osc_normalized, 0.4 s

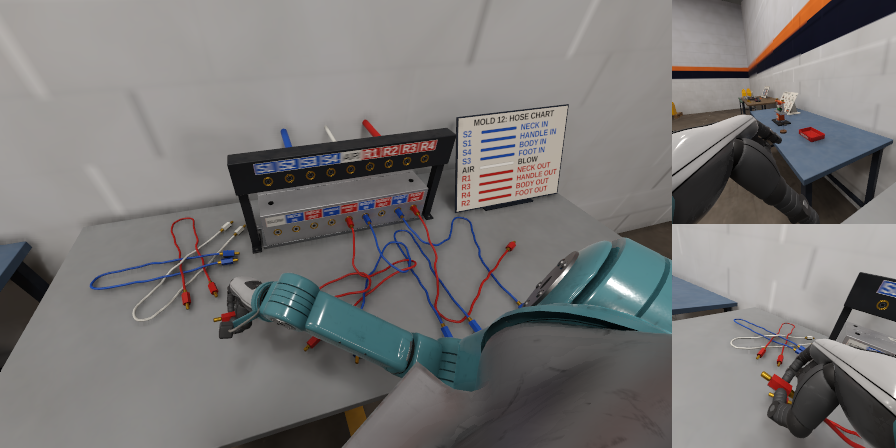R 466 -98 924, 20 43 -88, 95 -29 8, 4, tips 19 34 106, 18 60 108, 7 45 61. L 394 476 1064, 68 -21 -70, -52 -82 -25, 72, tips 15 12 123, 16 -106 124, 6 -44 74. Base. Head -42 42. Camera 106 -56 1448, 55 -50 -67, -67 -74 0

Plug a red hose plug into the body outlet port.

[-0.060, -0.265, 0.226, -0.026, 0.037, -0.253, 1.00, 0.008, 0.062, -0.050, 0.013, -0.045, -0.051, 0.000, 0.000, 0.000, 0.000, 0.000, 0.000, 0.000, 0.000, 0.000, -0.50, 0.000, 0.000, 0.000, 0.000, 0.000, 0.000, 0.000, 0.000, 0.000, 0.000, 0.000, 0.000, 0.000, 0.000]
